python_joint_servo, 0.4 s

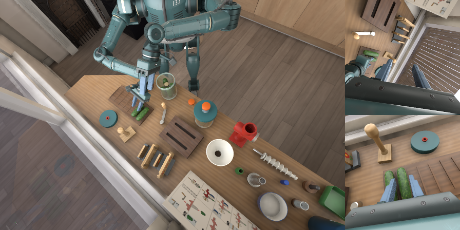R joints 72 29 -82 97 -148 102 100, 563 -184 65, 53 -44 -72, -62 -78 3, 35. L joints 113 13 -88 77 -101 70 142, 598 -35 338, 64 -27 -72, 70 -19 69, 54. Torso joints 408. Base. Camera 906 170 885, -33 -15 -93, -7 99 -14
right.servo_j([1.251, 0.502, -1.435, 1.693, -2.591, 1.781, 1.741])
right.gripper.move(0.035)
left.servo_j([1.964, 0.233, -1.531, 1.352, -1.754, 1.224, 2.474])
left.gripper.move(0.054)
torso.move(0.408)
base.move(0.000, 0.000, 0.000)

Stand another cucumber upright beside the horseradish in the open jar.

right.servo_j([1.310, 0.496, -1.556, 1.598, -2.535, 1.689, 1.819])
left.servo_j([1.964, 0.233, -1.531, 1.353, -1.754, 1.224, 2.475])
